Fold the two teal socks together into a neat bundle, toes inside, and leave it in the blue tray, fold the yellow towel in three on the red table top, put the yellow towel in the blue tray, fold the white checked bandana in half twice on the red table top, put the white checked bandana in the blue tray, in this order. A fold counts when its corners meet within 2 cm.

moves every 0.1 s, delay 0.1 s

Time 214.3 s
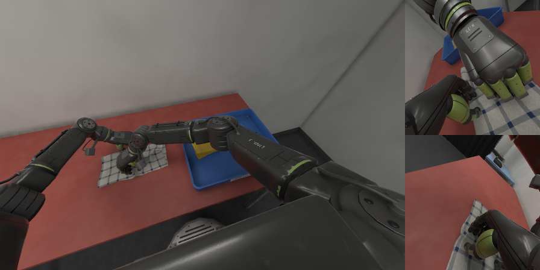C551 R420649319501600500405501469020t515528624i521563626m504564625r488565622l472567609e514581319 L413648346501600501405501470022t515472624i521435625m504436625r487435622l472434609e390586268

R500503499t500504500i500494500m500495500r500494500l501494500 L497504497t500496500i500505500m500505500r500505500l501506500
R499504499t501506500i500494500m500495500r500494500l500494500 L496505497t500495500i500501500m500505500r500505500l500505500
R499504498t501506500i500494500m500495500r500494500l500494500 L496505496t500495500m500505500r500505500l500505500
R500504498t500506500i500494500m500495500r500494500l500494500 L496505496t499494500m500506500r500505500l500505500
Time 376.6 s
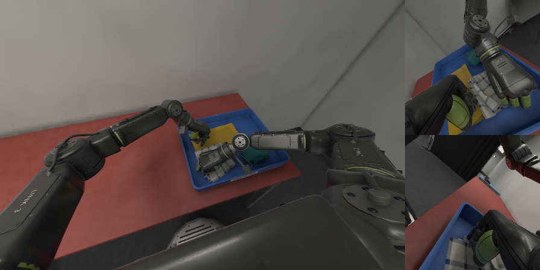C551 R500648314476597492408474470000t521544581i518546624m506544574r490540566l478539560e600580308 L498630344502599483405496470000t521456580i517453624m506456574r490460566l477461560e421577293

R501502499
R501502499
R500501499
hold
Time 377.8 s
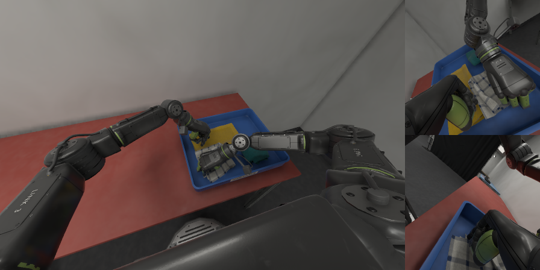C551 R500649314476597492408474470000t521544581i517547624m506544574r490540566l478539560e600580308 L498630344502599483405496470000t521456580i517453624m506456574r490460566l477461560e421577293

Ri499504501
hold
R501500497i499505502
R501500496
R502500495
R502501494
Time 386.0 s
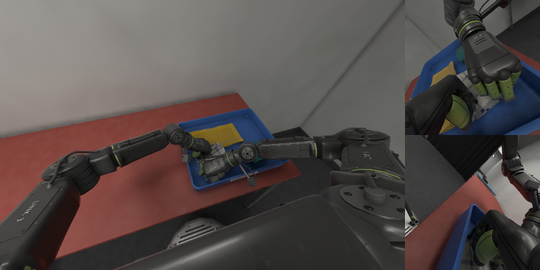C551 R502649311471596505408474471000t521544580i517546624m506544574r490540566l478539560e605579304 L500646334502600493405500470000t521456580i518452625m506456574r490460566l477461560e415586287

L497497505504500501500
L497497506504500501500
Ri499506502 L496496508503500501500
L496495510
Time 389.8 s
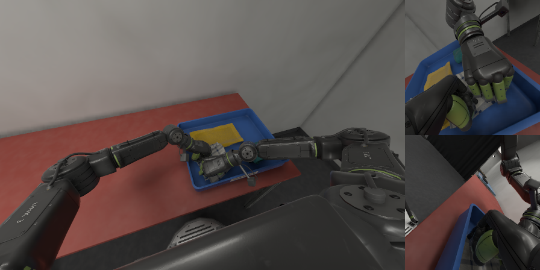C551 R502649311471596505408474471000t521544581i517548625m506544574r490540566l478539560e605579304 L500647329505598483405500470000t521456580i518452625m506456574r490460566l477461560e415587287

Li499500500
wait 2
Li500499500
hold
L499500500501500500500
L498500502502500500500
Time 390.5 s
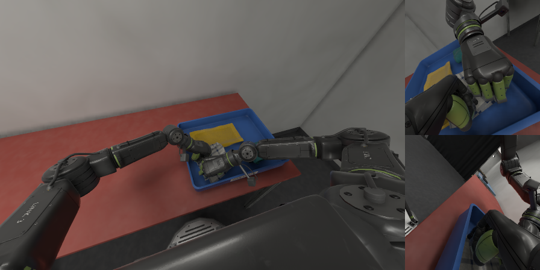C551 R502649311471596505408474471000t521544581i517548625m506544574r490540566l478539560e605579304 L500647329505598483405500470000t521456580i518454624m506456574r490460566l477461560e415587286

L497500503504500501500i499497501
L497499504505500502500
L497500505505500502500
L496500505505500501500i499496501
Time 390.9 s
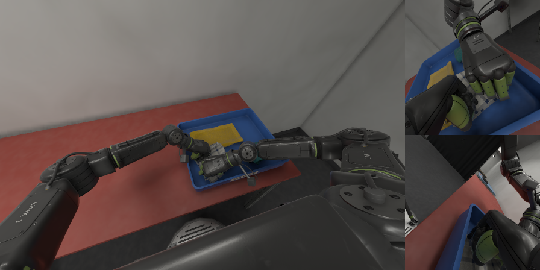C551 R502649311471596505408474471000t521544581i517548625m506544574r490540566l478539560e605579304 L499647332503599489405500470000t521456580i517454624m506456574r490460566l477461560e414586287

L496500505505500502500
L496500505505500502500i499496501
L497500505505500501500
L497499504505500501500i499495502
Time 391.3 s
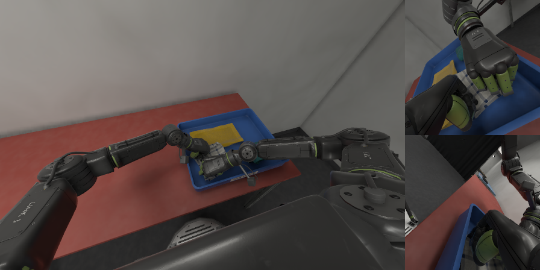C551 R502649311471596505408474471000t521544581i517548625m506544574r490540566l478539560e605579304 L498647334501600496405500470000t521456580i518454624m506456574r490460566l477461560e413586287

L498499503504500502500
L498500502503500501500i499495502
hold
Li499496501
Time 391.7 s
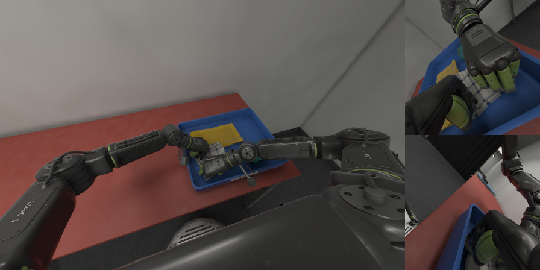C551 R502649311471596505408474471000t521544581i517548625m506544574r490540566l478539560e605579304 L497647336500600500405500470000t521456580i517452625m506456574r490460566l477461560e413585287

hold
hold
L497493507
R500500499 L494486516499499500500
R500497499 L494482520i499498501
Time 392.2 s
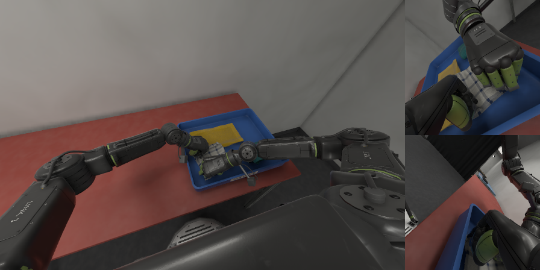C551 R502649311471596505408474471000t521544581i517548625m506544574r490540566l478539560e605579304 L496644339500600500405500469000t521456580i517451625m506456574r490460566l477461560e414584288

R500491499 L494482519i500501500
R499482499500500499500 L494478516
R498475501499500498500i500501500 L496476511
R497474505499499495500 L497479506
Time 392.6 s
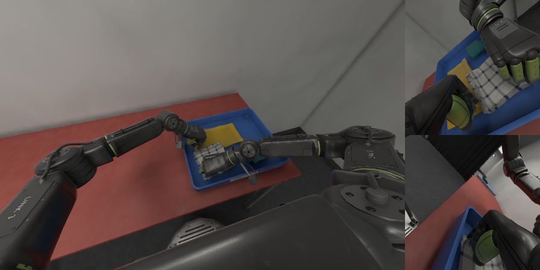C551 R502642311473596504408475471000t521544581i517546624m506544574r490540566l478539560e606576304 L494635346500600499405500469000t521456580i517453624m506456574r490460566l477461560e415579290

R496477508498499492500 L498484503
R494480510497499491500i500500501 L498488502
R495481511496499491500i500499500 L499489501
R496484509496499491500i500500501 L500491500
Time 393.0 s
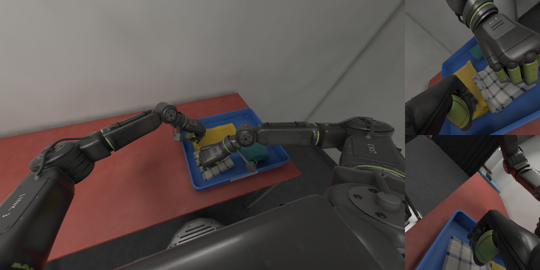C551 R501634316485599500406486470000t521544581i517548624m506544574r490540566l478539560e602572310 L493630348500600499405500469000t521456580i517453624m506456574r490460566l477461560e415577291

R497487507498499493500 L500492499
R498492503499499496500 L499494499
Ri500499500 L499497499
R499499499i500498500
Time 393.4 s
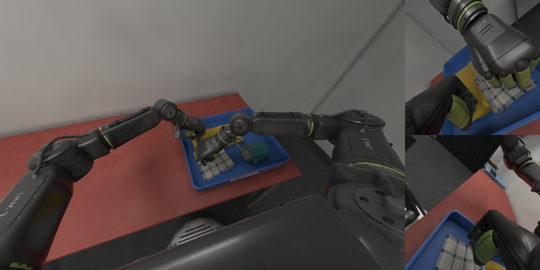C551 R501630318492600497405492469000t521544581i517548624m506544574r490540566l478539560e599571313 L493628348500600499405500469000t521456580i517453624m506456574r490460566l477461560e415576291

Ri500499500
R499501498500500501500i500501500e500498501
R500509496499500505500 Le500497501
R502519494498500508500
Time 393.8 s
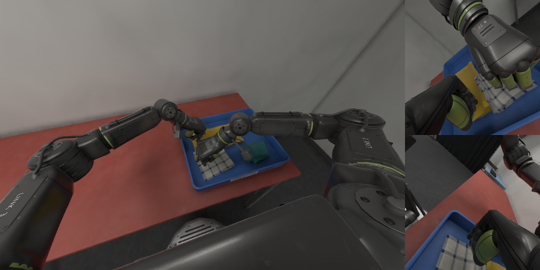C551 R501632318489599497406488469000t521544580i518546624m506544574r490540566l478539560e600571312 L494628348500600499405500469000t521456580i517453624m506456574r490460566l477461560e415575291

R503528493497500510500
R502531493497500510500
R501527494498500506500i500502501
R499520496500500503500
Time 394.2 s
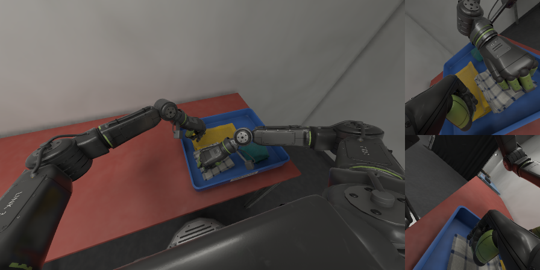C551 R501644315476597492408475470000t521544580i518546624m506544574r490540566l478539560e601578307 L493628348500600499405500469000t521456580i517453624m506456574r490460566l477461560e414575291

R499511498
Ri499501500
hold
hold
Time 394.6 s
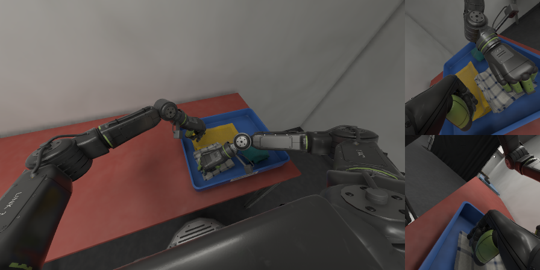C551 R501648315475597492408474470000t521544580i517546624m506544574r490540566l478539560e601580307 L493628348500600499405500469000t521456580i517453624m506456574r490460566l477461560e414575291

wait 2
R499500499
hold
R499500498
R500500498
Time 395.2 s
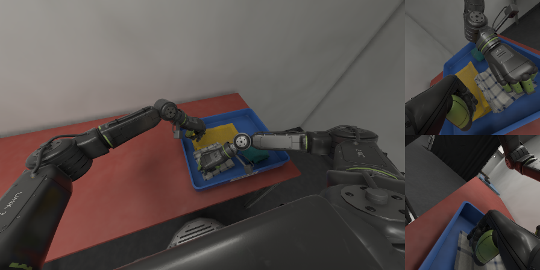C551 R501648315475597492408474470000t521544581i518546624m506544574r490540566l478539560e601580307 L493628348500600499405500469000t521456580i517453624m506456574r490460566l477461560e414575291

R500501499
hold
hold
hold
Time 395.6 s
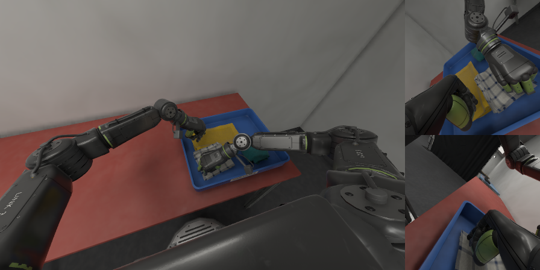C551 R501648315475597492408474470000t521544581i518546624m506544574r490540566l478539560e601581307 L493628348500600499405500469000t521456580i517453624m506456574r490460566l477461560e414575291

R500500500
R500500501i500503501
R500499502
R500499503i499503501
R500500503i499504501
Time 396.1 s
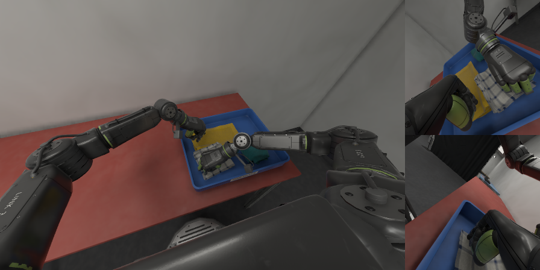C551 R502648316475597492408474470000t521544581i518547624m506544574r490540566l478539560e601581307 L493628348500600499405500469000t521456580i517453624m506456574r490460566l477461560e414575291

R500500502i499503501
R500499502
R500499502
hold
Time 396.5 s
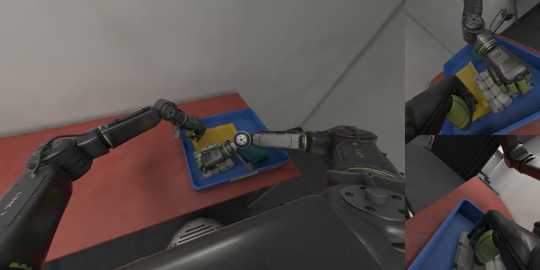C551 R502648317475597492408474470000t521544581i517550625m506544574r490540566l478539560e601581307 L493628348500600499405500469000t521456580i517453624m506456574r490460566l477461560e414575291

hold
Ri500499500
hold
R500498499
R501489499500500499500i500499500
R502479500500501498500
R505473502501501497500i500499500
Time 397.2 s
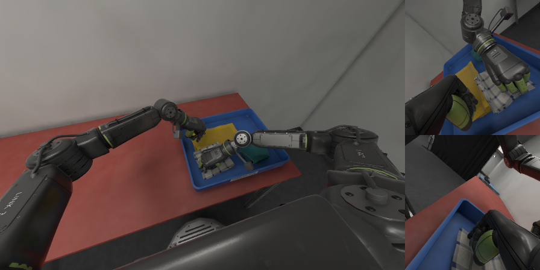C551 R502645317476597492408475470000t521544581i517549625m506544574r490540566l478539560e602578307 L493628348500600499405500469000t521456580i517453624m506456574r490460566l477461560e414575291

R509474502501500495500
R509478501501499495500
R507483501501500496500
R503491500
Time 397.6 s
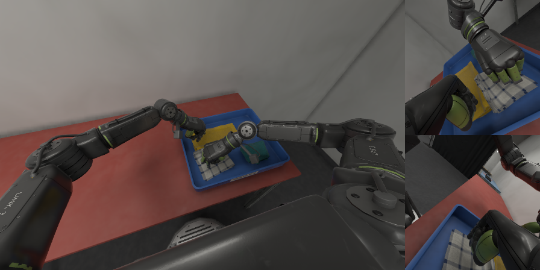C551 R506635319482598494406481470000t521544581i517548625m506544574r490540566l478539560e605572307 L493628348500600499405500469000t521456580i517453624m506456574r490460566l477461560e414575291

hold
hold
R495507493500499502500
R490516486499499505500
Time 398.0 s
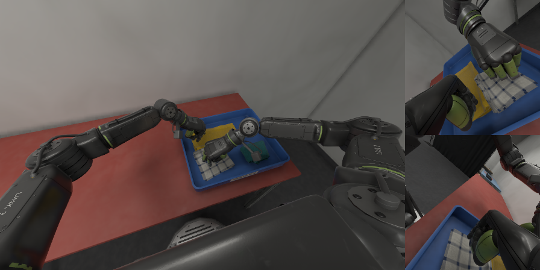C551 R507635319483598494406482470000t521544581i517548625m506544574r490540566l478539560e605573307 L493628348500600499405500469000t521456580i517453624m506456574r490460566l477461560e414575291

R488521485499500505500
R490523487499500504500
R493521490499500503500e494511500
R496517494
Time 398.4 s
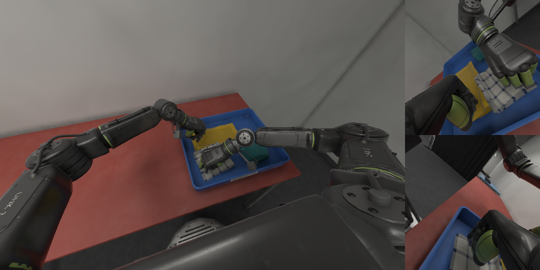C551 R502644313476597492408475470000t521544581i517548625m506544574r490540566l478539560e602579306 L493628348500600499405500469000t521456580i517453624m506456574r490460566l477461560e414575291

R498509497
hold
hold
hold
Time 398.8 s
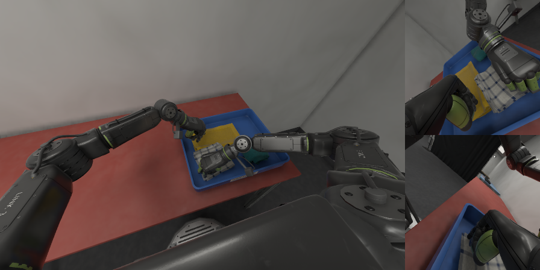C551 R502648312476597492408474470000t521544581i517548625m506544574r490540566l478539560e602580306 L493628348500600499405500469000t521456580i517453624m506456574r490460566l477461560e414575291

hold
R500499499
R500500500
R501500500
R502500500
R503500500
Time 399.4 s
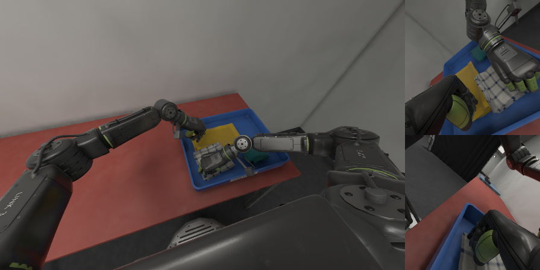C551 R502648313476597492408474470000t521544581i517548625m506544574r490540566l478539560e602580306 L493628348500600499405500469000t521456580i517453624m506456574r490460566l477461560e414575291

R503500500
R503499501i500499500
R503499501
R503499501
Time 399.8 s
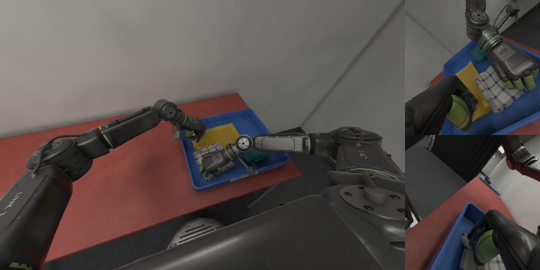C551 R504649313476597492408474470000t521544581i517549625m506544574r490540566l478539560e603580305 L493628348500600499405500469000t521456580i517453624m506456574r490460566l477461560e414575291

R503499501
R503500501
R502499500
hold
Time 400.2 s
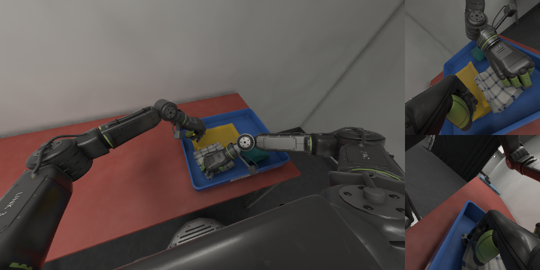C551 R505649314476597492408474470000t521544581i517547624m506544574r490540566l478539560e604580305 L493628348500600499405500469000t521456580i517453624m506456574r490460566l477461560e414575291

hold
hold
R501488500i500501500
R504476502501500499500
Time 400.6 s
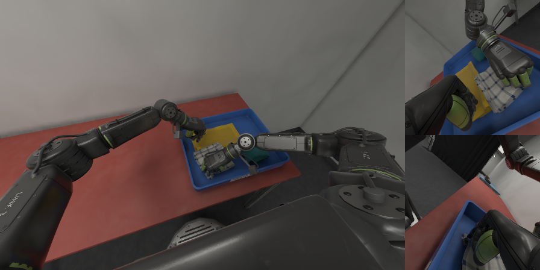C551 R506647314476597492408474470000t521544581i517547624m506544574r490540566l478539560e604579304 L493628348500600499405500469000t521456580i517453624m506456574r490460566l477461560e414575291

R510473506501500498500
R515476509501500497500
R516482509501500497500i500502501
R513488507
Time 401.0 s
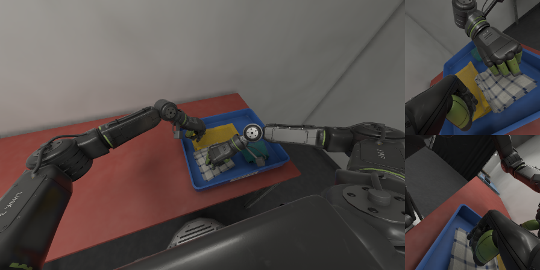C551 R512637318479598494407478470000t521544580i518546624m506544574r490540566l478539560e608572303 L493628348500600499405500469000t521456580i517453624m506456574r490460566l477461560e414575291

R507494503500500499500
hold
R499499499
hold
R501499500 L499499497
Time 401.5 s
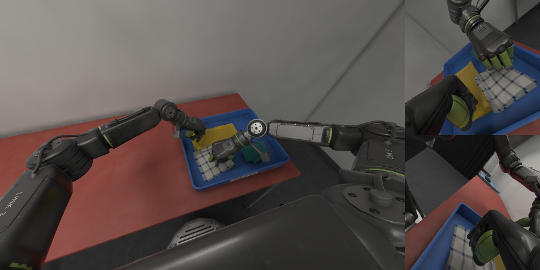C551 R513636319480598494407479470000t521544581i518548625m506544574r490540566l478539560e609571302 L493628348500600499405500469000t521456580i517453624m506456574r490460566l477461560e414575291

R513499505499500504500 L499501489500500501500
R526499512498500508500 L499503478500501502500
R531500517497500510500 L502507467500501503500
R528502519497500510500 L505511459499500503500
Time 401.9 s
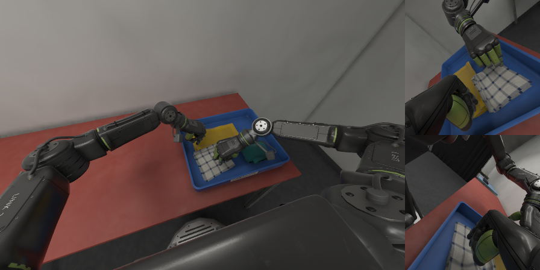C551 R521636323472596491409471471000t521544581i518548625m506544574r490540566l478539560e613570297 L493629342498600500405498470000t521456580i517453624m506456574r490460566l477461560e411576289

R515503519498500508500 L508514455499500503500
R501504517498500505500 L511517456499500503500
R493505514499499503500 L512520461499500503500e502509498
R491507510499500502500e489509511 L510521468499500502500e504510498
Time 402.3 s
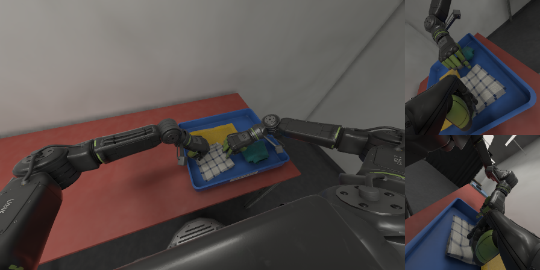C551 R525637332462592488413460472000t521544581i518548625m506544574r490540566l478539560e611574299 L497637324493600498405493470000t521456580i517453624m506456574r490460566l477461560e408579287

R491507506500500501500 L508520477
R492505502 L505517487
R496503500500500500500 L502511494
R498500499
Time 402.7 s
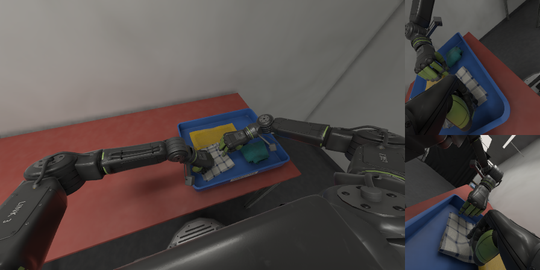C551 R522640334460591487414458472000t521544581i518548625m506544574r490540566l478539560e608576301 L500645315492600498405491470000t521456580i517453624m506456574r490460566l477461560e410584285

L499499499
hold
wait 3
L499500499
hold
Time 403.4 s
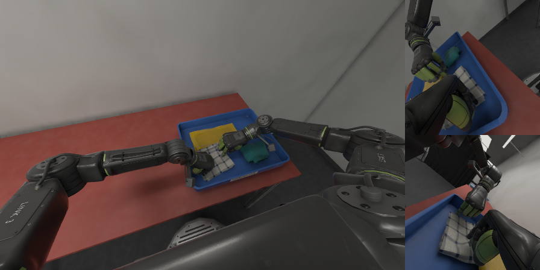C551 R522640334460591487414458472000t521544581i518548625m506544574r490540566l478539560e608576301 L500646315492600498405491470000t521456580i517453624m506456574r490460566l477461560e410584285

L498500499
L498500499
L499501499
hold
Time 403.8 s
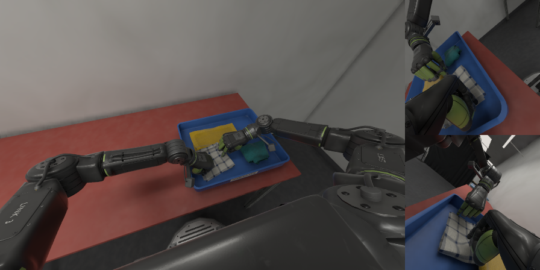C551 R522640334460591487414458472000t521544581i518548625m506544574r490540566l478539560e608576301 L500646315492600498405491470000t521456580i517453624m506456574r490460566l477461560e409584285

L501500500
L502500501
L503500501
L502500501
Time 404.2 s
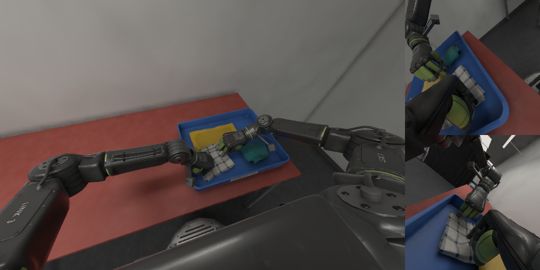C551 R522640334460591487414458472000t521544581i518548625m506544574r490540566l478539560e608576301 L501647316492600498405491470000t521456580i517453624m506456574r490460566l477461560e410584286

L502500500
L502500500
L502501501
L502501501i500498501
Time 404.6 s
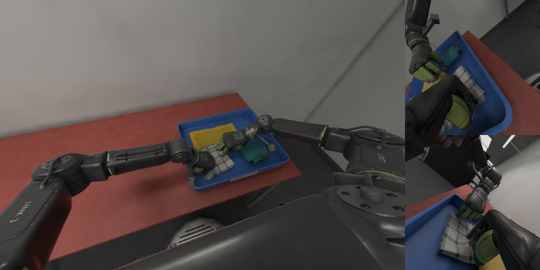C551 R522640334460591487414458472000t521544581i518548625m506544574r490540566l478539560e608576301 L502647317492600498405491470000t521456580i518455624m506456574r490460566l477461560e412585286

L502501501
L501501501i499496501
Li499494502
hold
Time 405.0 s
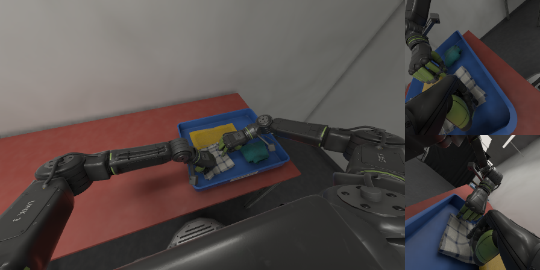C551 R522640334460591487414458472000t521544581i518548625m506544574r490540566l478539560e608576301 L503647318492600498405492470000t521456580i518455623m506456574r490460566l477461560e413585287

hold
Li499493502
hold
L500501499
L501502500i499495502
L501502500
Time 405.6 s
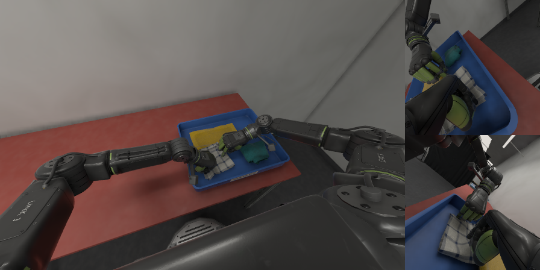C551 R522640334460591487414458472000t521544581i518548625m506544574r490540566l478539560e608576301 L503647318492600498405492470000t521456580i518454623m506456574r490460566l477461560e413585287

L501502500
L501502500i498492502
Li498491502
Li498490503
